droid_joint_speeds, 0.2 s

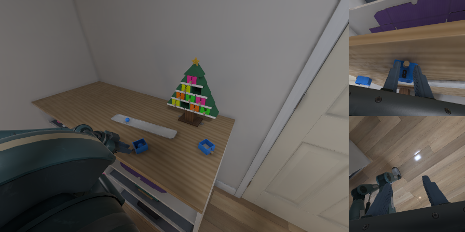R joints 18 125 -41 134 104 -55 36, 248 -420 118, -1 0 -100, -26 -97 1, 60. L joints 84 125 -116 117 -69 27 -49, 274 496 33, 62 -20 -76, 31 95 0, 25. Torso joints 408. Base. Head 40 34. Camera 97 57 504, 63 53 -56, 64 -77 0

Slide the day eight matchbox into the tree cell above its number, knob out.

[0.00, 0.00, 0.00, 0.00, 0.00, 0.00, 0.00, 0.46, -0.05, -0.28, -0.13, -0.10, -0.08, -0.24, 0.21, 0.77, 0.000, 0.000, 0.000, 0.00, 0.00, 0.00]
